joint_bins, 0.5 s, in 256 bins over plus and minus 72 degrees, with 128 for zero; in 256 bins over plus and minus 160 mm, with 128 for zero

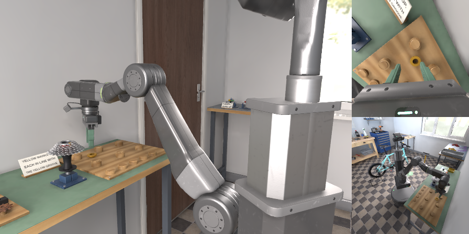R joints -33 45 44 2 89 -61, 624 301 75, 0 5 -100, 100 8 0, 52. Torso joints 254. Base. Camera -481 353 381, 91 -37 -19, -37 -93 0

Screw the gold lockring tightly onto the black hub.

129 133 127 125 127 123 121 128 128 128 128
